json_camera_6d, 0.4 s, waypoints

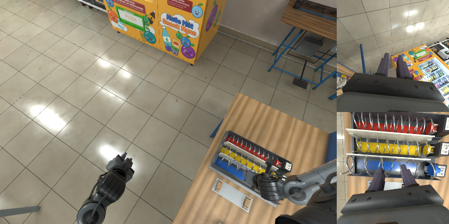R 394 300 768, 18 16 97, 95 23 -21, 46. L -184 204 703, -4 -14 99, -63 -76 -14, 24. Base. Camera 940, 0 -44 -90
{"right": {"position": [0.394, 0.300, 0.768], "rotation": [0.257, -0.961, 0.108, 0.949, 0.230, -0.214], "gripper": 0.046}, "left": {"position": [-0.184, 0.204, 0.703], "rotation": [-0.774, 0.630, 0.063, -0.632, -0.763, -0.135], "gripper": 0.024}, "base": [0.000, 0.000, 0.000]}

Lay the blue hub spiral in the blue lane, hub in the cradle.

{"right": {"position": [0.392, 0.313, 0.784], "rotation": [0.258, -0.961, 0.105, 0.949, 0.231, -0.215], "gripper": 0.040}, "left": {"position": [-0.184, 0.203, 0.703], "rotation": [-0.774, 0.630, 0.064, -0.632, -0.763, -0.136], "gripper": 0.024}, "base": [0.000, 0.000, 0.000]}
